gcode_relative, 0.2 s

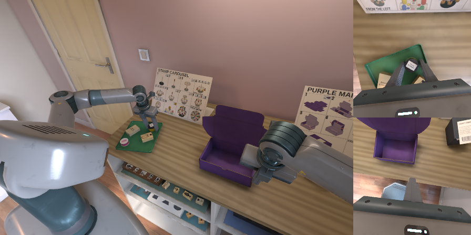R 474 -192 197, 24 14 -96, 17 -98 -10, 0. L 593 451 20, 13 3 -99, 25 -97 0, 52. Base. Camera 75 -257 755, 57 54 -62, 63 -77 -10

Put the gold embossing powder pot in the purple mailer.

T2 G91 G1 X-0.1 Y-0.1 Z-0.3 A0.0 B0.0 C0.0 S51.1
